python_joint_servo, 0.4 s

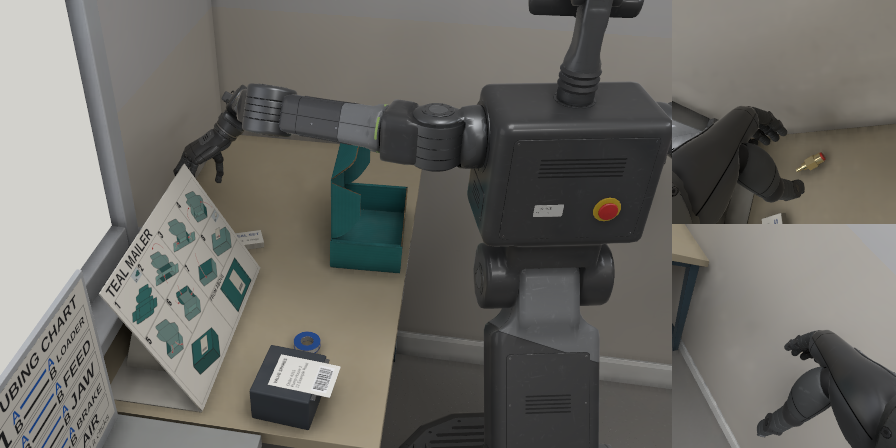R joints -9 58 16 120 63 -62 1, 406 -372 1013, 16 5 -99, 94 30 17, 96, tips 15 -12 123, 21 106 124, 4 107 125, -12 107 122, -28 104 103. L joints 86 66 -115 59 62 -76 112, 408 699 937, -2 7 -100, 29 -95 -7, 65, tips 15 -7 124, 21 -87 125, 4 -87 125, -12 -88 121, -27 -90 109. Torso joints 385. Base. Camera -1117 458 1901, 81 -4 -59, -5 -100 1
right.servo_j([-0.164, 1.011, 0.281, 2.103, 1.101, -1.090, 0.020])
right.gripper.move(0.096)
right.move_thumb(0.015, -0.012, 0.123)
right.move_index(0.021, 0.106, 0.124)
right.move_middle(0.004, 0.107, 0.125)
right.move_ring(-0.012, 0.107, 0.122)
right.move_little(-0.028, 0.104, 0.103)
left.servo_j([1.508, 1.155, -2.007, 1.033, 1.081, -1.324, 1.951])
left.gripper.move(0.065)
left.move_thumb(0.015, -0.007, 0.124)
left.move_index(0.021, -0.087, 0.125)
left.move_middle(0.004, -0.087, 0.125)
left.move_ring(-0.012, -0.088, 0.121)
left.move_little(-0.027, -0.090, 0.109)
torso.move(0.385)
base.move(0.000, 0.000, 0.000)

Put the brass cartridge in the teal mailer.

right.servo_j([-0.165, 1.011, 0.281, 2.102, 1.100, -1.089, 0.019])
right.move_middle(0.004, 0.106, 0.125)
right.move_little(-0.028, 0.105, 0.102)
left.servo_j([1.380, 1.079, -2.043, 0.883, 1.149, -1.175, 1.960])
left.move_thumb(0.015, -0.006, 0.124)
